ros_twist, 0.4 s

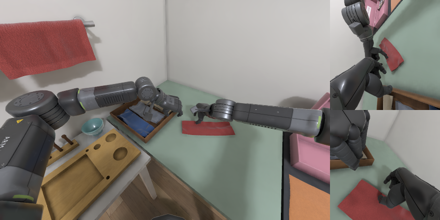R 622 -52 815, 11 18 -98, 97 22 15, 24, tips 15 20 124, 15 74 126, 6 44 74, -10 40 66, -22 39 60. L 576 71 866, 37 4 -93, -11 99 0, 24, tips 15 -20 125, 15 -74 126, 6 -43 74, -10 -40 66, -21 -39 59. Base. Head 12 32. Camera 172 18 1262, 73 17 -66, 20 -98 -4

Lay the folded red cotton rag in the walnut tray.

right_twist: {linear: {x: 0.000, y: -0.015, z: 0.030}, angular: {x: -0.03, y: 0.04, z: 0.07}}
right_gripper: {position: 0.025}
right_thumb: {thumb_x: 0.000, thumb_y: 0.000, thumb_z: 0.000}
right_index: {index_x: 0.000, index_y: 0.000, index_z: 0.000}
right_middle: {middle_x: 0.000, middle_y: 0.000, middle_z: 0.000}
right_ring: {ring_x: 0.000, ring_y: 0.000, ring_z: 0.000}
right_little: {little_x: 0.000, little_y: 0.000, little_z: 0.000}
left_twist: {linear: {x: 0.000, y: 0.000, z: 0.000}, angular: {x: 0.00, y: 0.00, z: 0.00}}
left_gripper: {position: 0.025}
left_thumb: {thumb_x: 0.000, thumb_y: 0.000, thumb_z: 0.000}
left_index: {index_x: 0.000, index_y: 0.000, index_z: 0.000}
left_middle: {middle_x: 0.000, middle_y: 0.000, middle_z: 0.000}
left_ring: {ring_x: 0.000, ring_y: 0.000, ring_z: 0.000}
left_little: {little_x: 0.000, little_y: 0.000, little_z: 0.000}
cmd_vel: {linear: {x: 0.000, y: 0.000}, angular: {z: 0.000}}
head: {pan: 0.00, tilt: 0.00}
